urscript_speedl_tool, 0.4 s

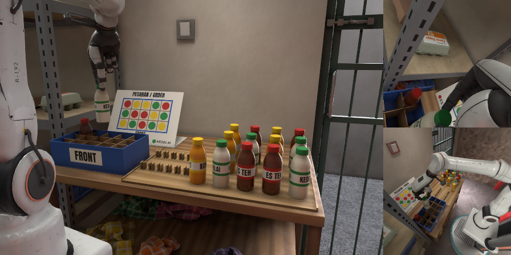R -326 99 1012, 1 100 0, -45 1 89, 13, tips 21 42 176, 22 88 178, 9 63 89, -14 60 80, -31 60 72. Camera 379, 0 25 97, 100 0 0

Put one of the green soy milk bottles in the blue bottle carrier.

speedl(in_tool([0.196, 0.108, 0.023, 0.00, 0.00, 0.00]), a=5)
rq_move(255)
set_thumb([0.000, 0.000, 0.000])
set_index([0.000, 0.000, 0.000])
set_middle([0.000, 0.000, 0.000])
set_ring([0.000, 0.000, 0.000])
set_little([0.000, 0.000, 0.000])
